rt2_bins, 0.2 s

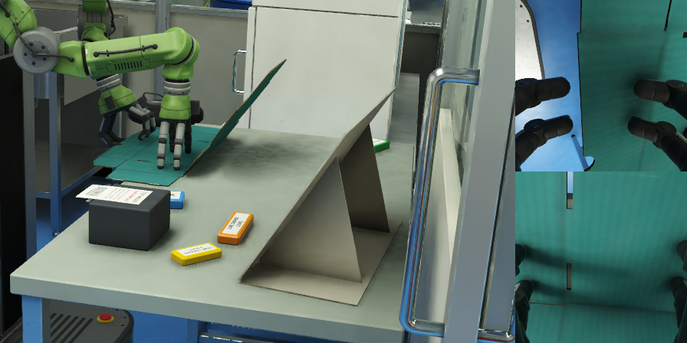R 396 -86 815, 0 0 -100, -12 99 0, 126, tips 19 -73 147, 18 73 147, -18 74 147, -18 -75 146. L 244 59 793, 43 0 -90, 90 -2 43, 48, tips 18 32 131, 18 -32 130, -18 -32 130, -18 32 130. Base. Camera 932 -1877 1342, -18 94 -29, 98 20 6

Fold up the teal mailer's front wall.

0 128 128 128 128 128 128 22 127 127 128 128 128 128 128 128 128 128 128 128 143 126 130 127 130 128 158 128 128 128 128 128 128 128 128 128 128 128 128 128 128 128
